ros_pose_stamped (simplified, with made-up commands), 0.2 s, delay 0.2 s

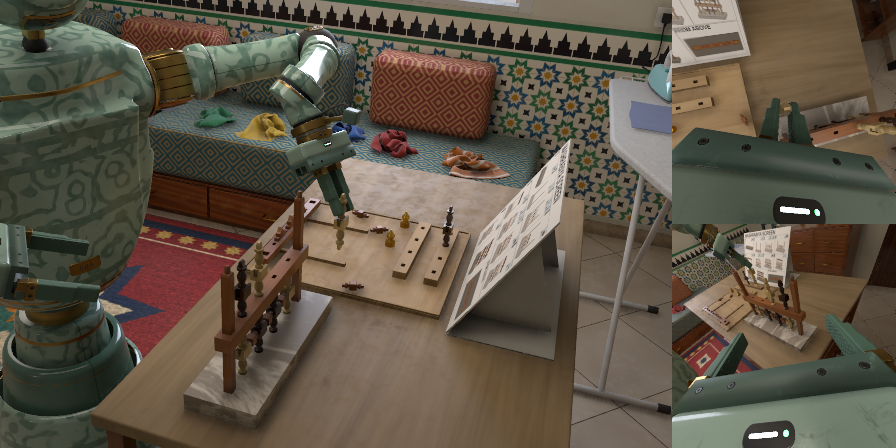R 462 -157 264, 36 88 -33, 93 -38 0, 110. L 509 286 233, 56 1 -83, 1 -100 -1, 13. Base. Camera 1219 -505 752, -60 66 -46, 72 69 6
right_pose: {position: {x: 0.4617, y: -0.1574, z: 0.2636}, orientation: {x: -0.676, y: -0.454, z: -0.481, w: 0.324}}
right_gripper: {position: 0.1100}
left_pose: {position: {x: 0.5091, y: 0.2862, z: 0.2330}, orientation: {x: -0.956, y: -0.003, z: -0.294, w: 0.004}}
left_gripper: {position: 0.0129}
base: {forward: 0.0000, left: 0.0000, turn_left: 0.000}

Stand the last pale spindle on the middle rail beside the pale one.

right_pose: {position: {x: 0.4619, y: -0.1576, z: 0.2636}, orientation: {x: -0.677, y: -0.453, z: -0.481, w: 0.324}}
left_pose: {position: {x: 0.5005, y: 0.1901, z: 0.2380}, orientation: {x: -0.955, y: -0.002, z: -0.295, w: 0.002}}
left_gripper: {position: 0.0000}
